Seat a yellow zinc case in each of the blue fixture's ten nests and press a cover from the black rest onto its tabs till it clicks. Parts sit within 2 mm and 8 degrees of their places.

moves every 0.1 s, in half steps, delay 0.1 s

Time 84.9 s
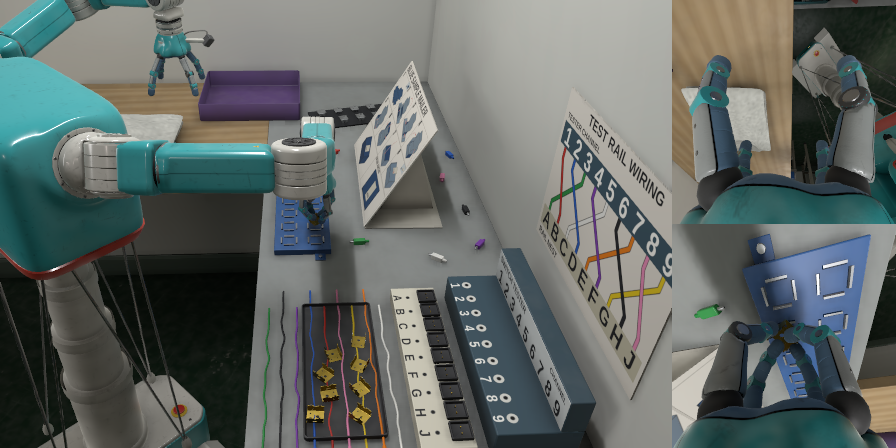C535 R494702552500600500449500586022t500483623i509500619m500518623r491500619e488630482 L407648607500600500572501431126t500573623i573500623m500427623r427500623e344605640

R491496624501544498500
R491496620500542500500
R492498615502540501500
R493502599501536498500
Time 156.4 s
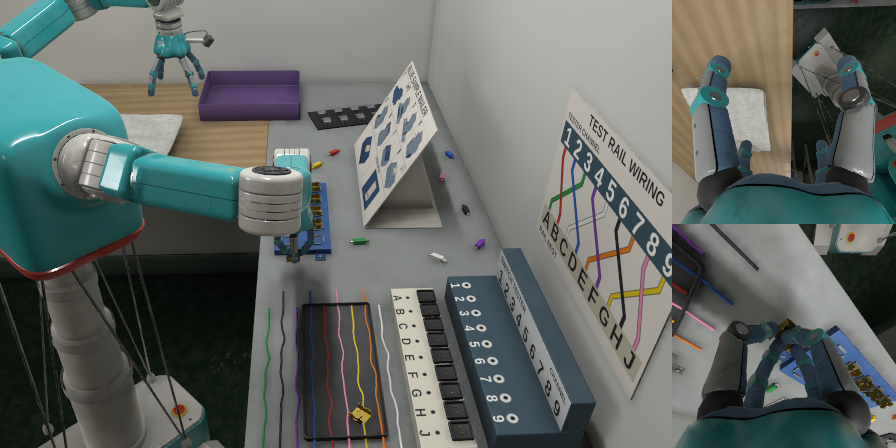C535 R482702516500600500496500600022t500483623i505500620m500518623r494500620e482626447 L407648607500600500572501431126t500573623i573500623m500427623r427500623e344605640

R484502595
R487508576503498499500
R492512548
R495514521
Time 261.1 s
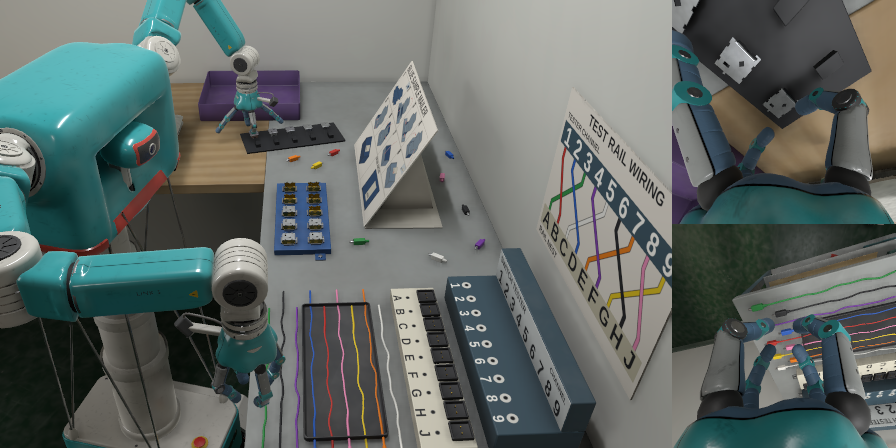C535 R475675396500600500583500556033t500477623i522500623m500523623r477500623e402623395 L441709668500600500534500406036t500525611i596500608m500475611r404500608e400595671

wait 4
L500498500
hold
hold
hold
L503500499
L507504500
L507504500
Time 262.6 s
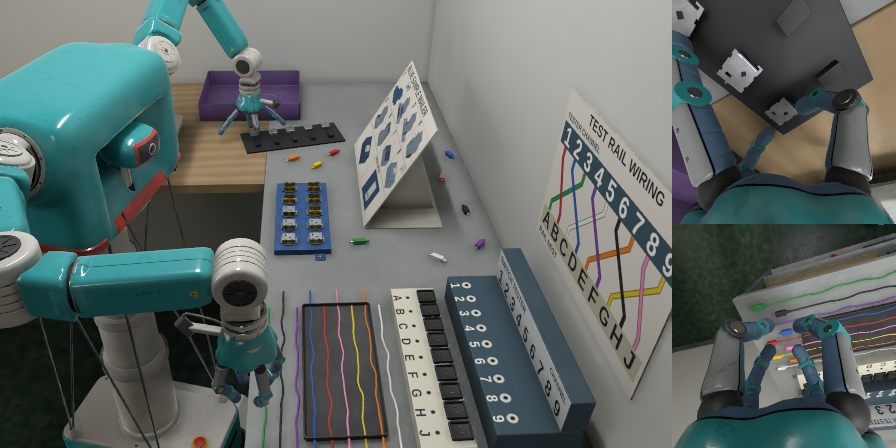C535 R475675396500600500583500556033t500477623i522500623m500523623r477500623e402623395 L443710668500600500534500406036t500525611i596500608m500475611r404500608e402597672

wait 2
L499504502
L499510502
L498512499
L498508499
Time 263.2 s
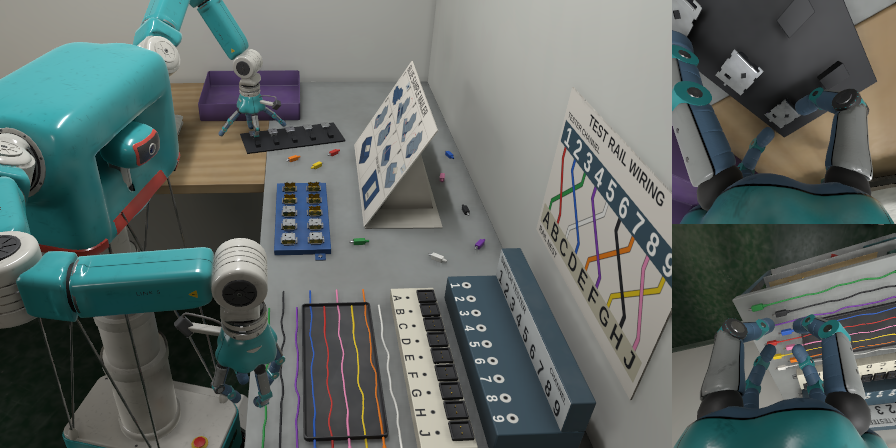C535 R475675396500600500583500556033t500477623i522500623m500523623r477500623e402623395 L443712668500600500534500406036t500525611i596500608m500475611r404500608e403598672

L499502502
L499500502
hold
hold
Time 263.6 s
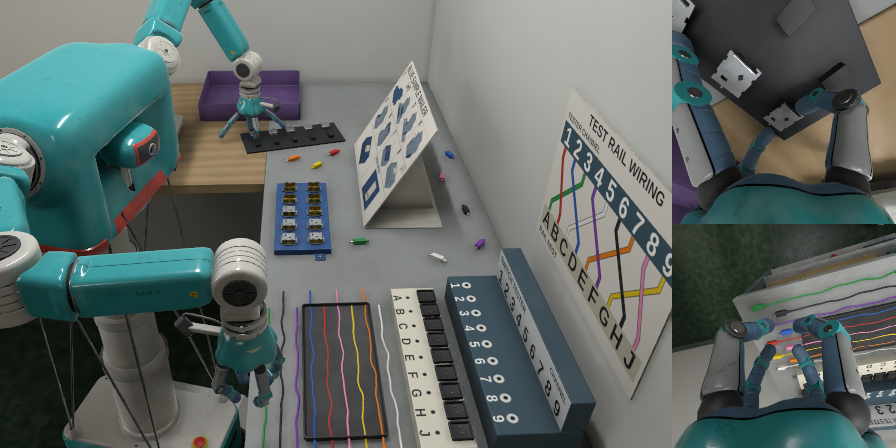C535 R475675396500600500583500556033t500477623i522500623m500523623r477500623e402623395 L442713668500600500534500406036t500525611i596500608m500475611r404500608e403598672

Lt500496500m500504500
Lt500495500m500505500
Lm500505500
Lt500497500m500505500
Lt500497500m500505500
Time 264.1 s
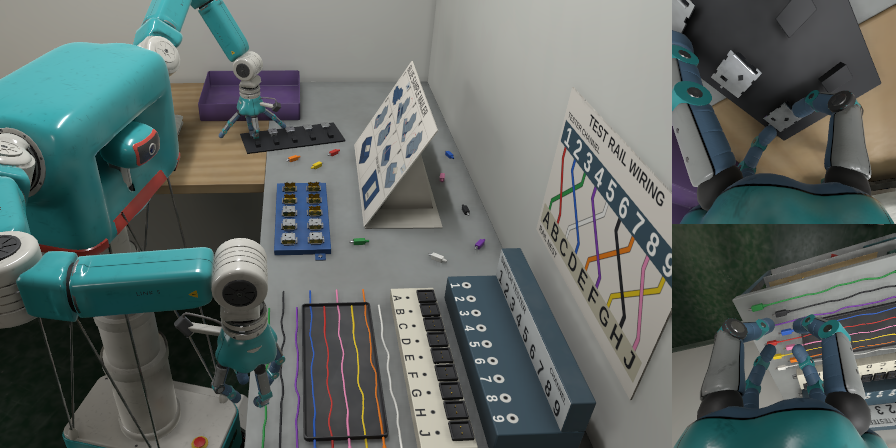C535 R475675396500600500583500556033t500477623i522500623m500523623r477500623e402623395 L442713668500600500534500406027t500520611i596500608m500480611r404500608e403598672

Lt500501500m500501500
Lt500499499i499500501m500503498r502500502
Lt500498498i496500504m500505496r505500504
L500496500i495500504r505500504
L498484499t500497498i495500504m500505498r505500504
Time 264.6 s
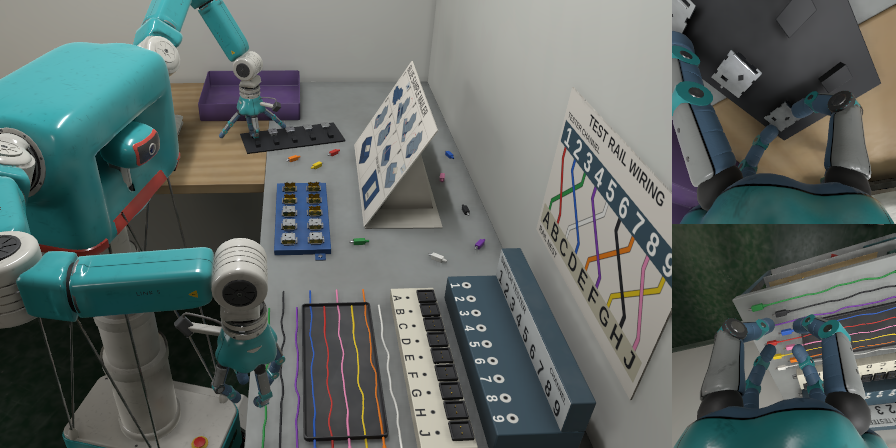C535 R475675396500600500583500556033t500477623i522500623m500523623r477500623e402623395 L443713668500600500534500406024t500520611i594500610m500482610r407500611e403598672

L499470497500498500500i495500504r505500504
L508460477500486500500i495500504m500504499r505500504
L522458450500474500500i494500504r506500504
L536472418500466500500r506500504
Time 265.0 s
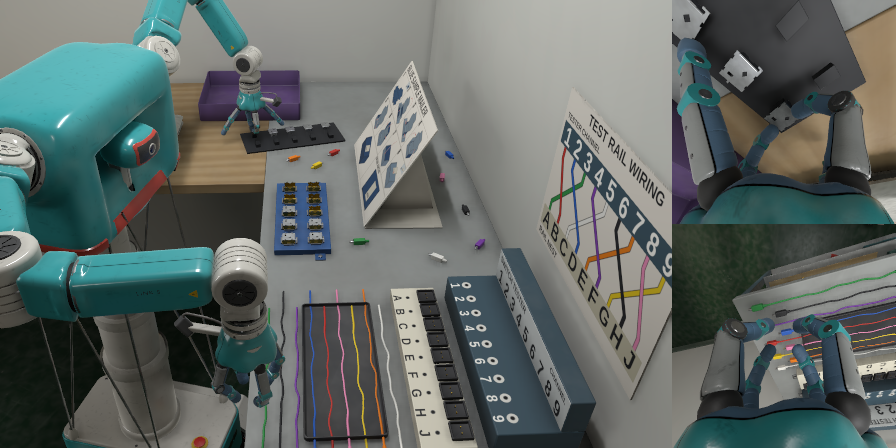C535 R475675396500600500583500556033t500477623i522500623m500523623r477500623e402623395 L444706664500600500541500409024t500519610i588500615m500482611r412500615e400595671

L548488393500462500500
L553496382499460502500i496500502m500505498r504500502
L552498381499458502500
L553498379498456499500t500497499i496500502r502500501
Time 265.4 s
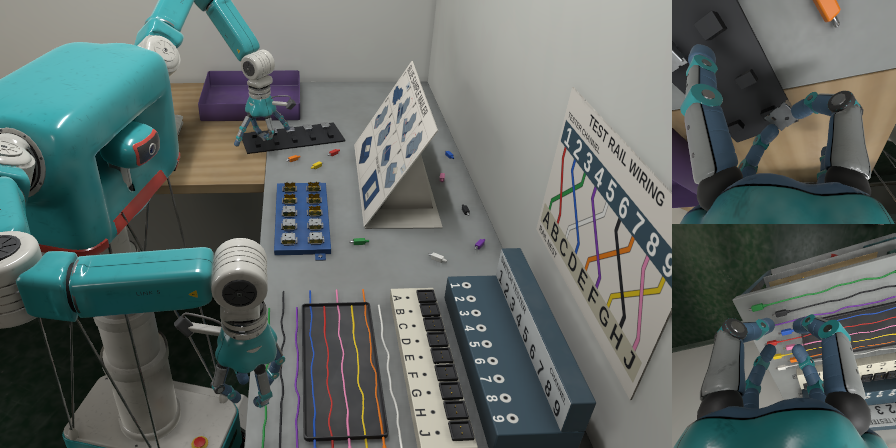C535 R475675396500600500583500556033t500477623i522500623m500523623r477500623e402623395 L454704644500600500562500421024t500519610i584500618m500482611r418500619e409601673

L554498377498456499500i497500502r502500501
L553498379500456500500e606576475
L555498380500454500500e612568455
L555496380500454500500
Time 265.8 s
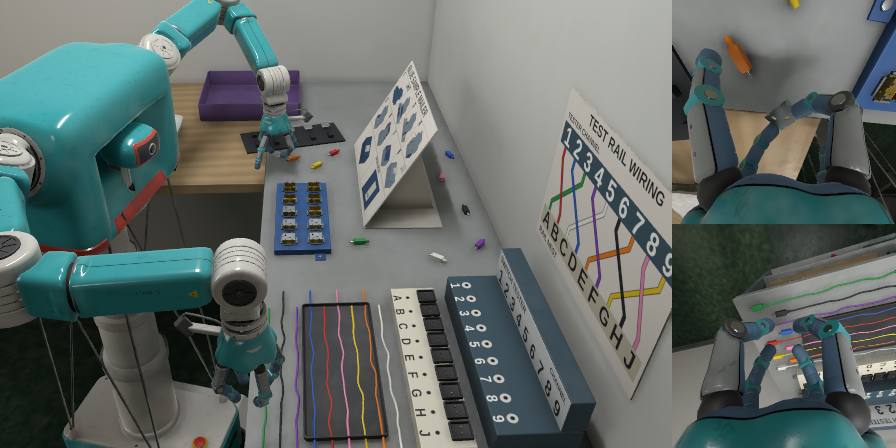C535 R475675396500600500583500556033t500477623i522500623m500523623r477500623e402623395 L468704614500600500586500449024t500519611i580500620m500483611r420500620e437622668

L553496379500456500500
L551498378500458500500
L552498381498458499500
L551498385498460499500
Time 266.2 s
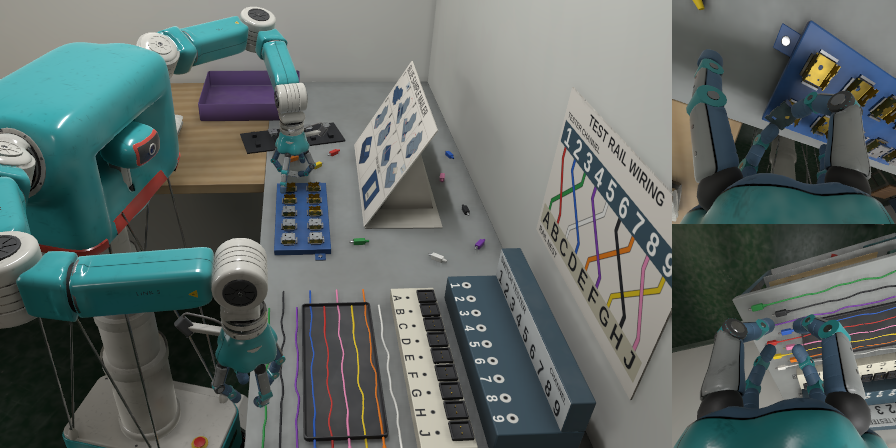C535 R475675396500600500583500556033t500477623i522500623m500523623r477500623e402623395 L481704587500600500598500480024t500519611i579500620m500483611r421500620e458634650

L547498392500464500500
L537500409500468500500
L528504430498474499500
L517508461499486497500
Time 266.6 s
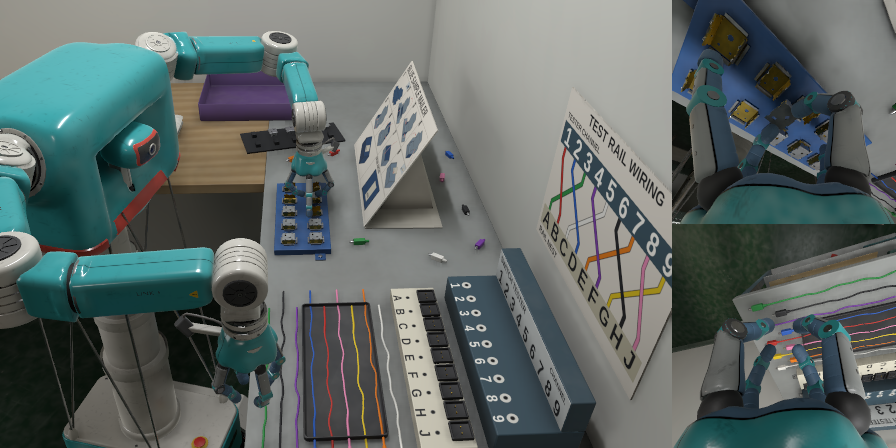C535 R475675396500600500583500556033t500477623i522500623m500523623r477500623e402623395 L491705565500600500600500507024t500519611i579500620m500483611r421500620e469640632

L506510485
L499506497
hold
L499498502
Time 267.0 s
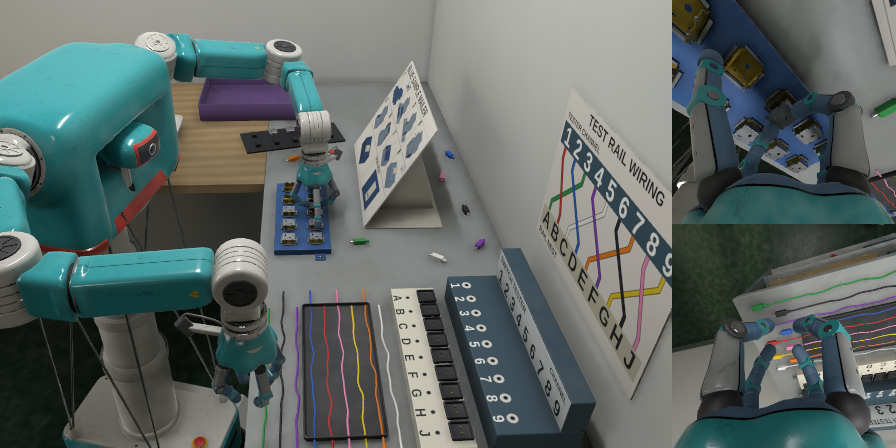C535 R475675396500600500583500556033t500477623i522500623m500523623r477500623e402623395 L492707561500600500599499511024t500519611i579500620m500483611r421500620e470641629

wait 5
L497496501
hold
hold
L497498501500504500500
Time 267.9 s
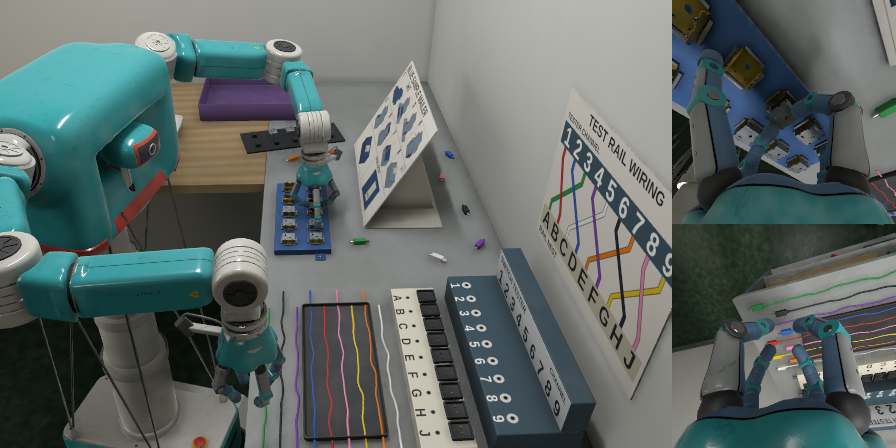C535 R475675396500600500583500556033t500477623i522500623m500523623r477500623e402623395 L492707562501600500599499511024t500519611i579500620m500483611r421500620e470641630

L494500501500510500500
L496504502
L499508502
L498508499
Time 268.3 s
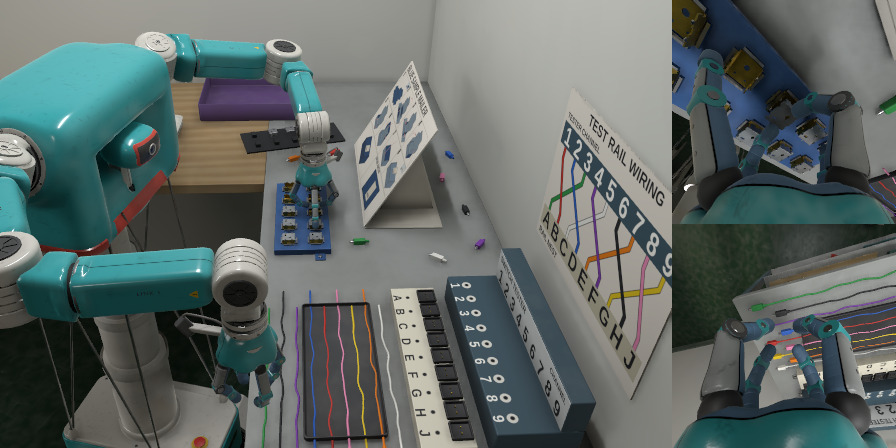C535 R475675396500600500583500556033t500477623i522500623m500523623r477500623e402623395 L492708562501600500600499506024t500519611i579500620m500483611r421500620e470642630

L498504499
L497502501
L496502502
hold
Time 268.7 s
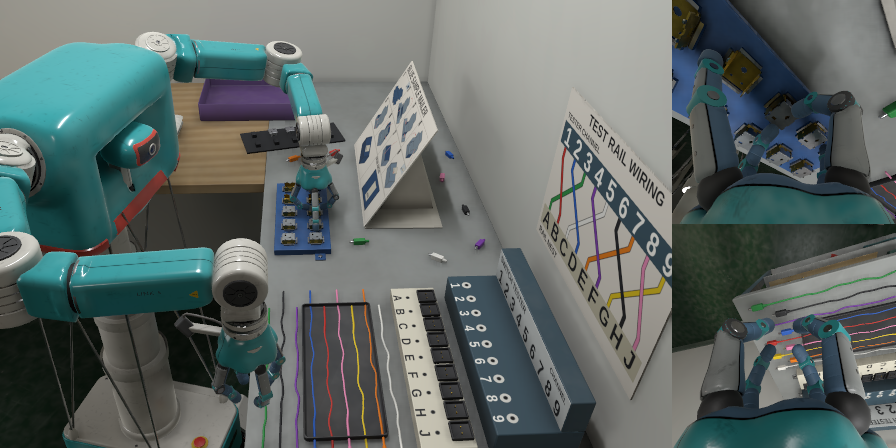C535 R475675396500600500583500556033t500477623i522500623m500523623r477500623e402623395 L492709562501600500600499506024t500520611i579500620m500483611r421500620e469643630

L497500501
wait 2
Lt500498499m500502499
Lt500500499m500501500
Lt500502500m500498500
